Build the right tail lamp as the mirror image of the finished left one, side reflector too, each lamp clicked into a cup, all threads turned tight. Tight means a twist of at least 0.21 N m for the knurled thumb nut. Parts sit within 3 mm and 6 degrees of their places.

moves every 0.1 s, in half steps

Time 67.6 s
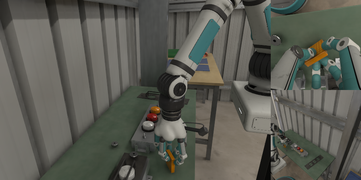C521 R522610377500600499402500480009t500488646i530491646m507510646r493511645l471491646e583471406

R503490501
R502480503
R503468517498496504500
R503458533498490508500i484504493m493487491r508486491
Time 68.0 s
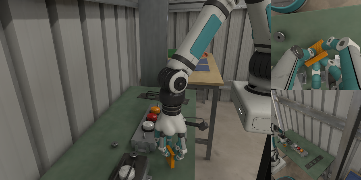C521 R522606379498600498402498478009t500488646i530491646m507510646r493511646l471491646e586469408

R501446555497484515500
R504440574496480521500
R504440595498476524500
R504446606502472527500
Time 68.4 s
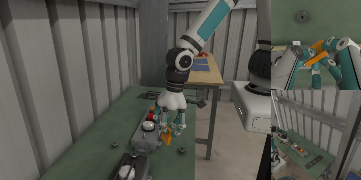C521 R521593397483598495409482462009t500488646i530490646m507510646r493511646l471491646e601462418

R505454613508470526500
R504462615513468523500
R506474619518468515500r507485491
R508484622520470507500
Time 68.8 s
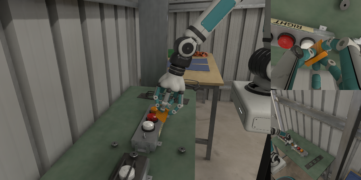C521 R522586422470595498424475440009t500488646i530490646m507510646r493510646l471491646e616459425

R508490622522470501500
R509492624522468499500
R508496622522468494500
R509500620519470489500
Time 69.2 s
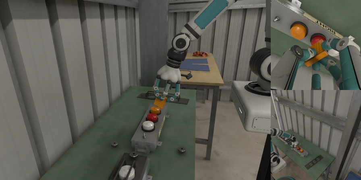C521 R523585445470595504438484423009t500488646i530490646m507510646r493510646l471490646e617459427

R506504614515472482500
R503510609510472478500i483505493m494486492r506485491
R500516604504472475500
R501520598498474473500
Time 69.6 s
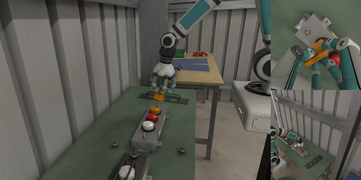C521 R525588471486599505458499409009t500488646i530490646m507510646r493510646l471490646e607461433

R501528585495478475500
R503536570495482480500
R502540547496486486500
R503538529498492492500
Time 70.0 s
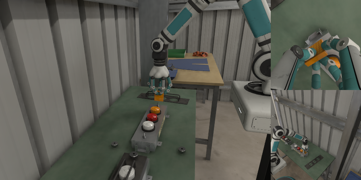C521 R525595484499600500469500405009t500488646i530490646m507510646r493510646l471490646e593466444

R503530512
R502522503500500500500
hold
R502502499
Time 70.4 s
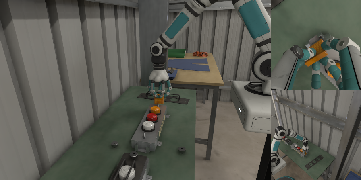C521 R525600485500600499470500405009t500488646i530490646m507510646r493510646l471490646e589469447

hold
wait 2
R501500502
R501502502499502498500
R501506502498504497500
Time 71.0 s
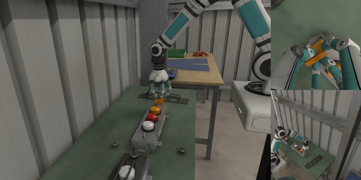C521 R525600486501600499469499405009t500488646i530490646m507510646r493510646l471490646e589469447

R501508502
R503510501m495486491r505485491
R503510501
R502510499
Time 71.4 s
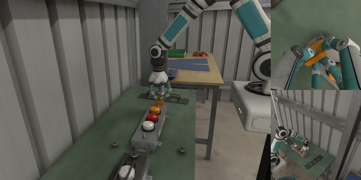C521 R525603486502600499468499405009t500488646i530490646m507510646r493510646l471490646e587470448

R502510499
R502510499
R503510501
R503510501
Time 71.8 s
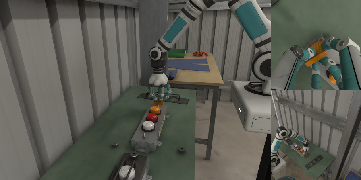C521 R525606486502600499468499405009t500488646i530490646m507510646r493510646l471490646e586471449

R502510499
R502508499
R502508499
R502510499
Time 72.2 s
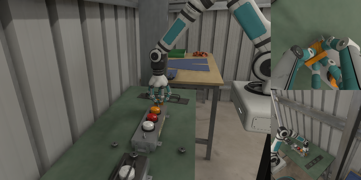C521 R525608486502600499468499405009t500488646i530490646m507510646r493510646l471490646e585472450

R502510499
R502510499
R502510499
R502508499
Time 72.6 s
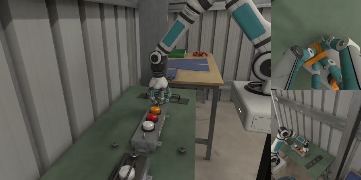C521 R525610486502600499468499405008t500488646i530490646m507510646r493510646l471490645e583473451

R502504499
R502498499i483505492r504485492
hold
hold
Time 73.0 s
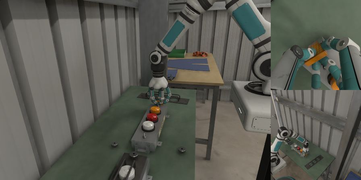C521 R525610486502600499468499405008t500487646i530490646m507510646r493510646l471490645e583473451

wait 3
Rt500507496i490503496m498492496r502492496l509503497
Rt500501500i499500500m500499500r500499500l501500500
Rt500499500i501500500m500501500r500501500l499500500
Rm500501500r499501500
Rt500500499m501501499
Rt500499500i501500500r499501500l499500500
Rt500496500i504499500m503503500r497503500l496499500
Rt500487500i509497500m507509501r492510500l491497500
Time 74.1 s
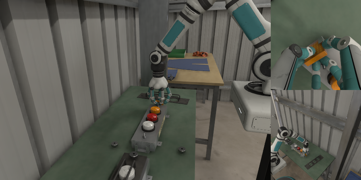C521 R525610486502600499468499405015t500484647i533489646m509512646r492512646l468489646e583473451

Rt500483499i511497500m509513501r490513500l488497500
Rt500485499i511497500m510514500r490513500l488496500
Rt500489500i510497500m508512500r492511500l489497500
Ri506498500l494498500
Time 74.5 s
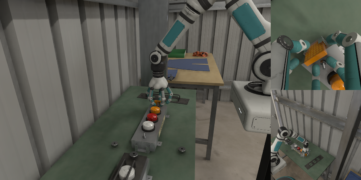C521 R525610485502600499468499405047t500467646i544486646m518525646r482525646l456485646e583473451

R503496501i502499500l498499500
R503488501i499500500l501500500
R504480507502500503500t500501500i497501500m500500501l502501500
R510470517505502509500t500501500i494502500m500499500l506502500
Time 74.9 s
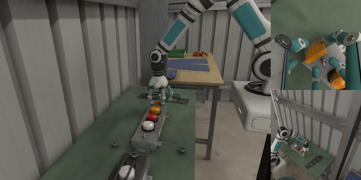C521 R525608486501600499468500405058t500463647i547485646m522530646r478530646l453484646e585472450

R518464531509504516500i491503500l508503500
R526460550514504520500i490504500r500500501l510504501
R534466568517506522500t500502500i498501500m498497499r502498500l501501500
R540478581522508522500t500506498i495502498m494492497r506492497l505502498
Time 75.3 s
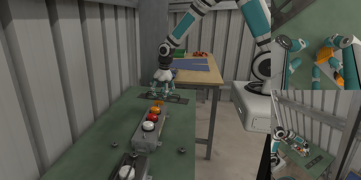C521 R530600497487599509465504406056t500464646i538488647m521529646r478530646l461488647e595466448

R543490586523508519500t500499500i498500500m500501500r500499500l502500500
R543498586521508516500i497501501m502503501r498502501l504501501
R538504578517508513500
R530508564515506510500
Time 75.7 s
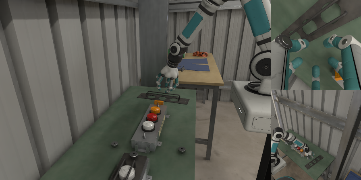C521 R538599515476594524458512410055t500464646i535488647m521529646r479529646l464488647e601466451

R523508544513504506500
R516506528509504504500
R509502516
R504500507503500501500
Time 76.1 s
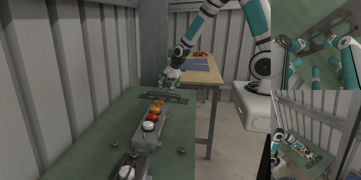C521 R541601523473591531456517412057t500463646i535489647m521529646r478529647l465489647e601466453

hold
hold
hold
hold
hold
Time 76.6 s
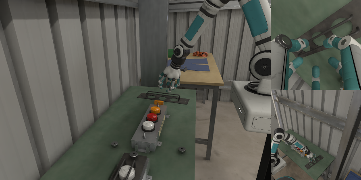C521 R541601523473591531456517412057t500463646i535489647m521529646r478529647l465489647e601466453

hold
R502498499
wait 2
R498500501495500496500
R495504503489500493500
R489508509480500486500
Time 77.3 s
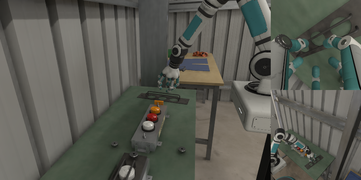C521 R540602523477594526457514411057t500463646i535489647m521529646r478529647l465489647e600467455

R484512516474500478500
R480516518469500474500
R481522515471500473500
R486528512476500479500
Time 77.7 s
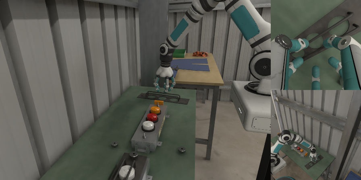C521 R536607526496600505458503409057t500463646i535489647m521530646r478529647l465489647e591475465

R491532508486502487500
R497530502493502495500
R502526499
R502520499
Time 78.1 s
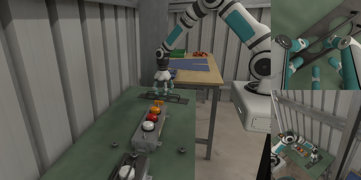C521 R536613527500600499457499410057t500463646i535489647m521530646r478529647l465489647e586482470

R502512499t500501500i497501499m499499500r501499500l503501499
Rt500504500i494502499m498496500r503496500l506502499
R502500499l505502500
Rt500504500i495501500m497496500r503496500l504501500
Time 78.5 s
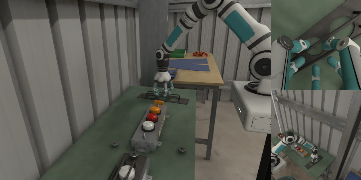C521 R535614527499600500457499410050t500467646i530490646m520526646r481526647l470490647e585482471

Rt500505500i496501500m497497500r503496500l504501500
Rt500499500i496501500m497497500r503496500l505501500
Rt500498500i496502500m497496500r503496500
Ri496502500r503496500l504501500
